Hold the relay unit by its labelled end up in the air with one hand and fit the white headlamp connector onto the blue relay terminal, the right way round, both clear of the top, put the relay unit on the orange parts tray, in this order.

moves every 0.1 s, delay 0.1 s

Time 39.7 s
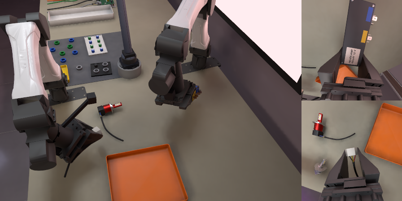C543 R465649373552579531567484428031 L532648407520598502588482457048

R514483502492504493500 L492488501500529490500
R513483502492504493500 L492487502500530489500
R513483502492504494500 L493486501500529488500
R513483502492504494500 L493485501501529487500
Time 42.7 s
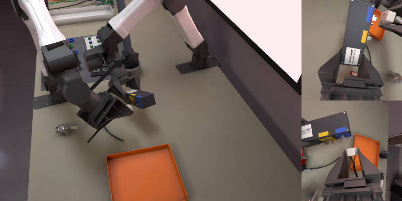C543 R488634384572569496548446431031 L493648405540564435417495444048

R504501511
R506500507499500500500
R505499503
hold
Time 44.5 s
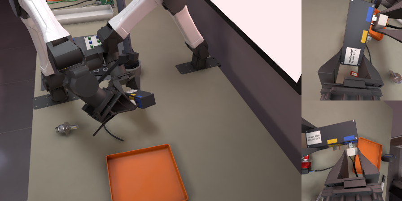C543 R490634389571570497550446432031 L493648405540564435417495444048

R503498499
R503499501 L499491497496501499500
R504497505500499498500 L495490496495503500500
R505496508501498497500 L491488495495504500500
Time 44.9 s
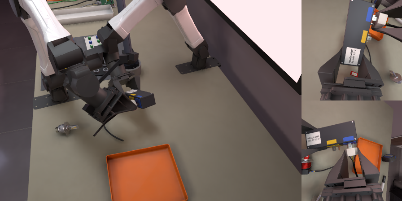C543 R491634389571571497550447432031 L493648404540564435417495445048

R505497508 L491488495
R505497507501497498500
hold
hold
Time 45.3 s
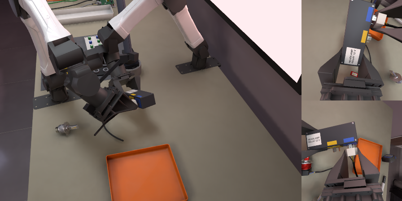C543 R491634389571570497550446432031 L493649405539564434417495445048

R509493517504493496500 L479483492492507502500
R513490527507489493500 L468479490490510503500
R516486536509485491500 L460474487488513503500
R519484544510482489500 L452469486486516504500
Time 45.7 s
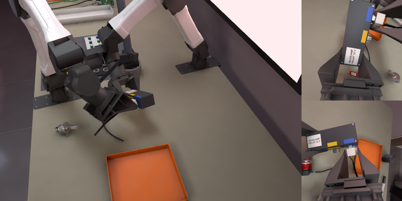C543 R492634390572570498550447432031 L492649404538564433416493446048

R519484545511482489500 L452468486486516503500
hold
R518484544 L453467486
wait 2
R524477559513476487500 L438458484482520504500
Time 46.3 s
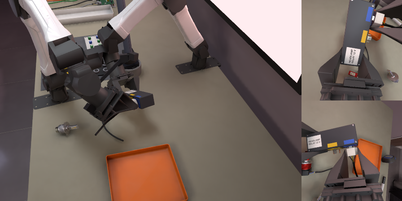C543 R492633390572569499551446432031 L491649404537564433417491446048

R530471572515472486500 L426450483479524505500
R529470574516472485500 L424448483479525504500
hold
R524473573518471484500
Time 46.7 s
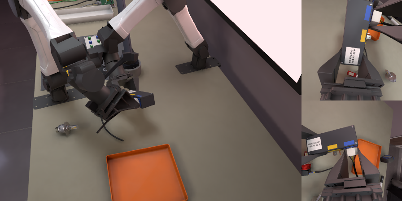C543 R494632391571571497552446434031 L490648404536564432417488446048

hold
hold
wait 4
R526469576519468482500 L423446483479526503500
R528467579519466482500 L420443483478526503500
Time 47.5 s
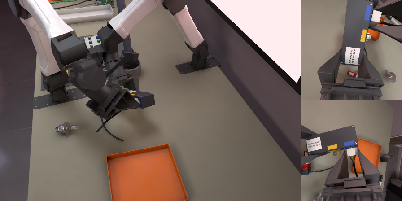C543 R494633391569572496553446434031 L490649404536564432417488446048

R528466579 L419443483
hold
R526467578521468480500
L420443483479528501500
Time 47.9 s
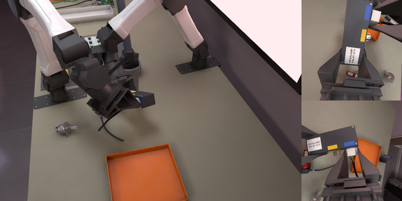C543 R494632391567574496555446436032 L490649404536563431418486445048

hold
hold
R517480550516481484500 L451461488488519496500
R507493523510493489500 L480476492496510493500
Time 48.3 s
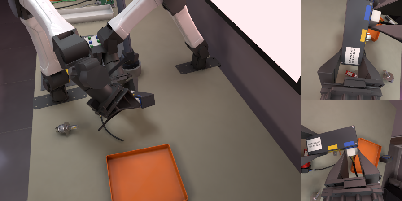C543 R494633391567574496555446436032 L490649404535563431418485445048

R500500505506500492500 L499484497500504492500
R494503490502505496500 L511489500501499494500
R491503481500508498500 L518492500501496495500
R490503479497509500500 L521494502501494495500
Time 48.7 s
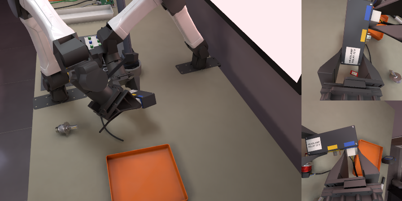C543 R493635390570572496551447432032 L493649405540564435418494444048

R494500484497505500500 L515493501500496496500
R497498491497502500500 L507491499498499498500
R499497495498500500500 L501490497497501499500
R500496498498499500500 L498489496496502500500
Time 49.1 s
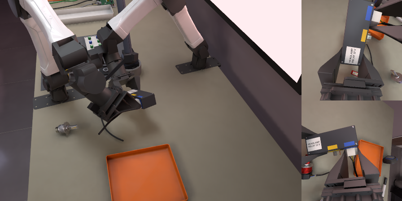C543 R493635390571570497549447431032 L493649405540564435417495444048

R501496499 L499488496
L499489496
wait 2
R500497498499500499520
hold
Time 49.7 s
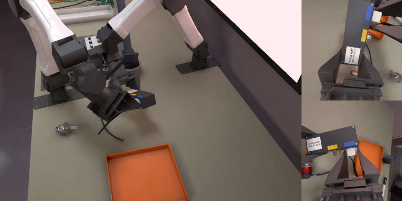C543 R493634390571571497550447431033 L493649405540564435417495444048

hold
hold
R496494501499499500500
R489486501
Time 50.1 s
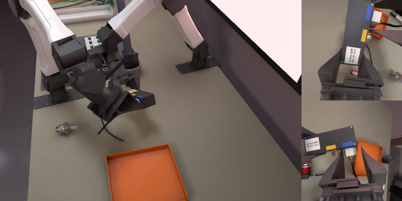C543 R493634390571570496549446431051 L493649405540565435417495444048

R478479501499500500500
R467474499498501501500
R457479494497502505500
R448489487495505510500
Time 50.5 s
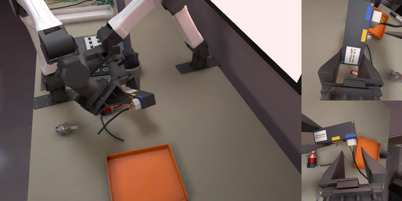C543 R483627389570571495550446432052 L493649405540565435417495444048

R444498482495506514500 L500488490497501500500
R443501481495507515500 L502487481499501503500
R448501482495506513500 L505487470502500507500
R454501484495506511500 L509487458505499510500
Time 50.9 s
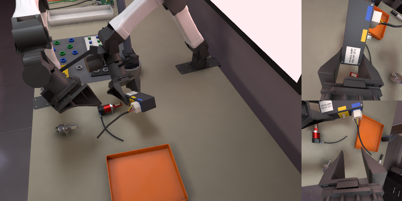C543 R459626381553583483554452431052 L494649400537569438417495444048

R465500488497504508500 L511488449507499511500
R475499491498503506500 L513489443508500512500
R485499494 L513489441509500513500
L512492442509499513500
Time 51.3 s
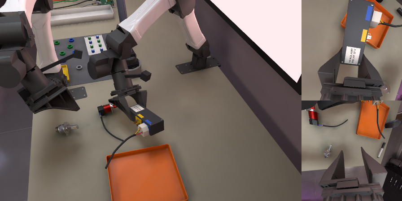C543 R449626377545586478555453431052 L499650381525584452419491442048

R497500499 L511496443508499513500
L512499446507499511500
L511501452504499507500
L510504458501499504500
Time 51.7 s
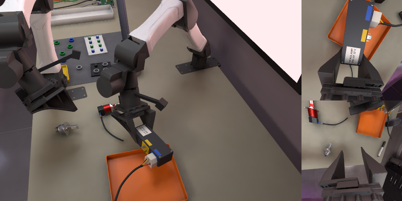C543 R448626377545587478555454431052 L502652364512593465421488440048

L509504466499499503500
L505501475
L503497482
hold
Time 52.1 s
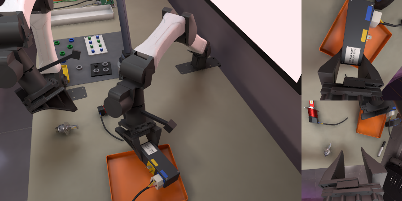C543 R448626377545587478555454431052 L505657355510594468422487439048

hold
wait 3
L500493492497501500500
L500497491
L500502491498500499500
